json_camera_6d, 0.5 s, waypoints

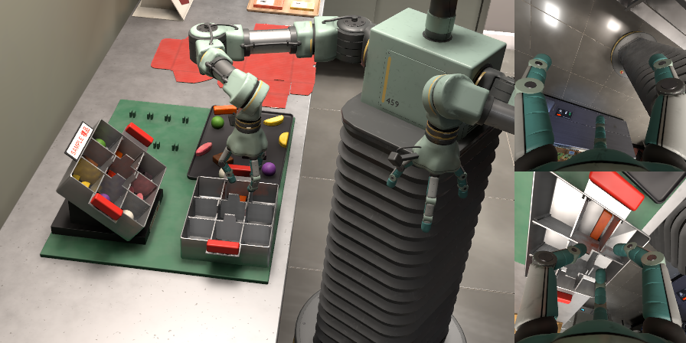R -28 19 1886, -4 81 59, 99 10 -7, 46, tips 0 -31 147, 27 15 147, -26 16 147. L 336 55 1553, -4 80 59, -76 -41 51, 142, tips 0 82 147, 71 -41 147, -71 -41 147. Base. Camera 1259, 4 -81 -59
{"right": {"position": [-0.028, 0.019, 1.886], "rotation": [0.114, -0.581, 0.806, 0.993, 0.101, -0.068], "gripper": 0.046, "thumb": [0.000, -0.031, 0.147], "index": [0.027, 0.015, 0.147], "middle": [-0.026, 0.016, 0.147]}, "left": {"position": [0.336, 0.055, 1.553], "rotation": [-0.653, 0.426, -0.626, -0.756, -0.413, 0.507], "gripper": 0.142, "thumb": [0.000, 0.082, 0.147], "index": [0.071, -0.041, 0.147], "middle": [-0.071, -0.041, 0.147]}, "base": [0.000, 0.000, 0.000]}

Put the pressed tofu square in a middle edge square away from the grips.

{"right": {"position": [-0.059, -0.049, 1.953], "rotation": [-0.223, -0.581, 0.783, 0.974, -0.096, 0.206], "gripper": 0.056, "thumb": [0.000, -0.036, 0.147], "index": [0.031, 0.018, 0.147], "middle": [-0.031, 0.018, 0.147]}, "left": {"position": [0.336, 0.055, 1.553], "rotation": [-0.653, 0.427, -0.626, -0.756, -0.414, 0.507], "gripper": 0.142, "thumb": [0.000, 0.082, 0.147], "index": [0.071, -0.041, 0.147], "middle": [-0.071, -0.041, 0.147]}, "base": [0.000, 0.000, 0.000]}
